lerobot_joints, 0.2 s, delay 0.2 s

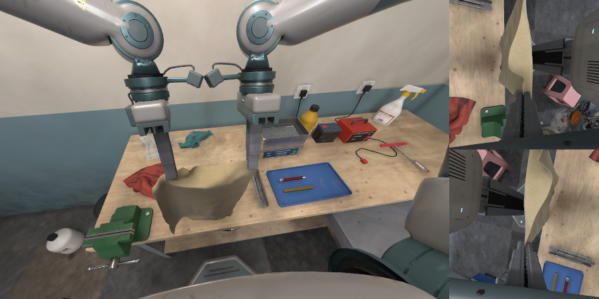R joints 133 30 -115 126 143 -73 -16, 342 -109 1280, -37 1 -93, 93 1 -37, 2. L joints 141 22 -125 125 -29 66 166, 342 85 1281, -37 0 -93, -91 -17 37, 2. Torso joints 856. Base. Head -8 48. Camera 133 -11 1579, 66 -9 -75, -14 -99 0
{"right_j1.pos": 133.4, "right_j2.pos": 29.6, "right_j3.pos": -115.5, "right_j4.pos": 126.1, "right_j5.pos": 143.3, "right_j6.pos": -72.8, "right_j7.pos": -15.8, "right_grip.pos": 1, "left_j1.pos": 141.1, "left_j2.pos": 21.7, "left_j3.pos": -124.7, "left_j4.pos": 124.5, "left_j5.pos": -28.9, "left_j6.pos": 66.1, "left_j7.pos": 166.2, "left_grip.pos": 2, "t1.pos": 856.1, "forward.pos": 0.0, "left.pos": 0.0, "turn_left.pos": 0.0, "pan.pos": -8.0, "tilt.pos": 48.1}

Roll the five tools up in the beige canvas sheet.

{"right_j1.pos": 133.3, "right_j2.pos": 29.3, "right_j3.pos": -115.3, "right_j4.pos": 125.8, "right_j5.pos": 143.8, "right_j6.pos": -73.4, "right_j7.pos": -15.8, "right_grip.pos": 0, "left_j1.pos": 141.2, "left_j2.pos": 21.7, "left_j3.pos": -124.8, "left_j4.pos": 124.7, "left_j5.pos": -28.7, "left_j6.pos": 66.0, "left_j7.pos": 166.4, "left_grip.pos": 1, "t1.pos": 856.1, "forward.pos": -0.1, "left.pos": 0.0, "turn_left.pos": 0.0, "pan.pos": -8.0, "tilt.pos": 48.1}
